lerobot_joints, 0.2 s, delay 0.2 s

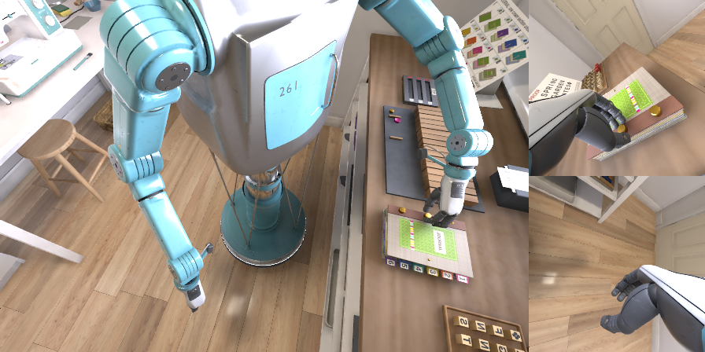R joints -23 18 7 80 2 -48 7, 145 -444 619, -51 -21 -84, 86 -24 -46, 40, tips 15 19 125, 21 74 125, 4 75 126. L joints 49 43 -73 81 70 -34 -15, 496 205 810, -1 1 -100, -68 73 1, 18, tips 17 -31 125, 25 -63 126, 7 -64 126. Torso joints 381. Base. Camera 396 -347 1464, -41 37 -84, 67 74 0
{"right_j1.pos": -22.6, "right_j2.pos": 18.2, "right_j3.pos": 7.0, "right_j4.pos": 79.6, "right_j5.pos": 1.7, "right_j6.pos": -47.8, "right_j7.pos": 6.8, "right_grip.pos": 42, "right_thumb_x.pos": 14.9, "right_thumb_y.pos": 19.4, "right_thumb_z.pos": 124.6, "right_index_x.pos": 21.1, "right_index_y.pos": 74.2, "right_index_z.pos": 125.3, "right_middle_x.pos": 4.1, "right_middle_y.pos": 74.5, "right_middle_z.pos": 125.6, "left_j1.pos": 48.7, "left_j2.pos": 43.3, "left_j3.pos": -73.0, "left_j4.pos": 80.7, "left_j5.pos": 69.6, "left_j6.pos": -34.1, "left_j7.pos": -15.4, "left_grip.pos": 19, "left_thumb_x.pos": 16.6, "left_thumb_y.pos": -30.8, "left_thumb_z.pos": 124.9, "left_index_x.pos": 24.7, "left_index_y.pos": -63.4, "left_index_z.pos": 126.0, "left_middle_x.pos": 6.6, "left_middle_y.pos": -64.0, "left_middle_z.pos": 125.8, "t1.pos": 380.7, "forward.pos": 0.0, "left.pos": 0.0, "turn_left.pos": 0.0}

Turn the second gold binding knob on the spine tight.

{"right_j1.pos": -22.6, "right_j2.pos": 18.2, "right_j3.pos": 7.0, "right_j4.pos": 79.6, "right_j5.pos": 1.7, "right_j6.pos": -47.8, "right_j7.pos": 6.8, "right_grip.pos": 42, "right_thumb_x.pos": 14.9, "right_thumb_y.pos": 18.8, "right_thumb_z.pos": 124.9, "right_index_x.pos": 21.1, "right_index_y.pos": 73.9, "right_index_z.pos": 126.0, "right_middle_x.pos": 4.2, "right_middle_y.pos": 74.7, "right_middle_z.pos": 125.6, "left_j1.pos": 35.3, "left_j2.pos": 38.9, "left_j3.pos": -59.2, "left_j4.pos": 92.1, "left_j5.pos": 20.9, "left_j6.pos": -51.1, "left_j7.pos": 45.6, "left_grip.pos": 19, "left_thumb_x.pos": 15.6, "left_thumb_y.pos": -29.9, "left_thumb_z.pos": 124.9, "left_index_x.pos": 23.7, "left_index_y.pos": -63.4, "left_index_z.pos": 125.0, "left_middle_x.pos": 6.6, "left_middle_y.pos": -63.5, "left_middle_z.pos": 125.9, "t1.pos": 380.7, "forward.pos": 0.0, "left.pos": -0.1, "turn_left.pos": 0.0}
